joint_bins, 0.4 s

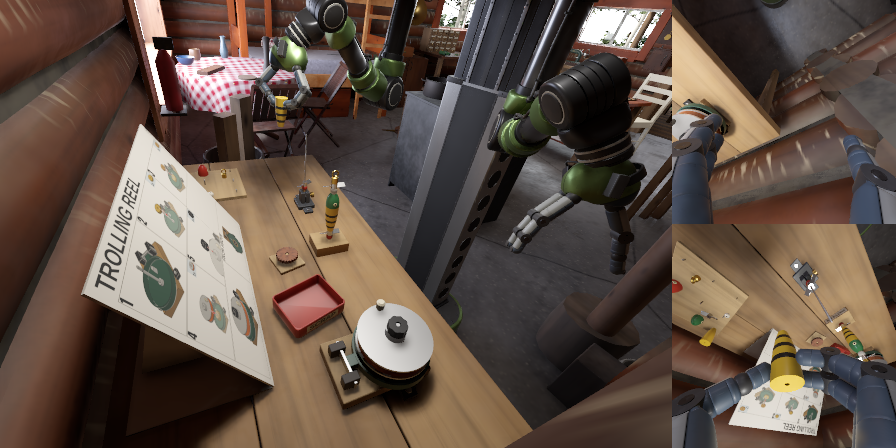R joints -15 1 131 -27 -92 -117, 513 -134 1103, 33 27 -91, -64 77 -1, 21, tips 0 -19 129, 12 20 131, -12 19 130. L joints 35 -11 133 -43 -106 -96, 308 471 1033, 21 17 -96, -66 75 -1, 126, tips 0 75 145, 12 -74 147, -12 -74 147. Torso joints 736. Base. Camera 826 556 1318, -48 -65 -59, -83 54 9

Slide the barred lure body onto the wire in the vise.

105 117 140 120 124 137 13 128 128 128 128 128 128 128 128 128 128 128 128 128 128 128 255 128 128 128 128 128 128 128 128 128 128 128 128 128
